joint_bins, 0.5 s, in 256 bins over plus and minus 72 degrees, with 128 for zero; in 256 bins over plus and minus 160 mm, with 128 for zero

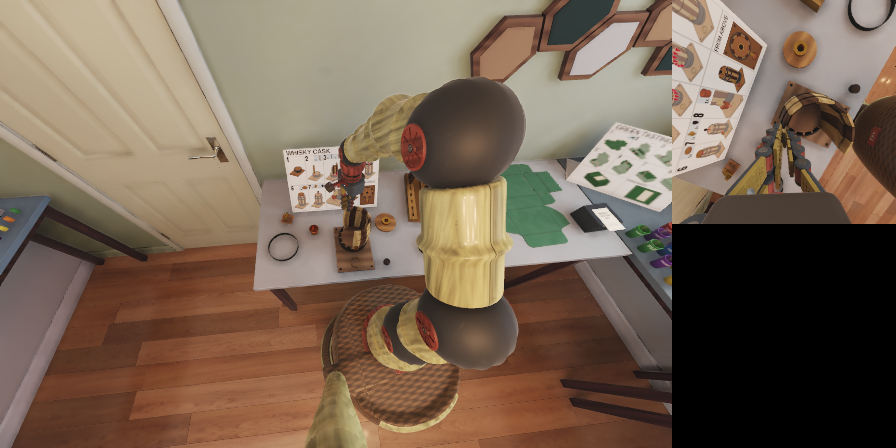R joints 0 -1 35 104 0 40 73, 497 0 228, 2 0 -100, -96 -28 -2, 6. Torso joints 271. Base. Camera 32 175 946, 48 -13 -87, -26 -97 0

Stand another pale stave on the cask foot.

128 129 129 128 128 127 127 0 128 128 128 128
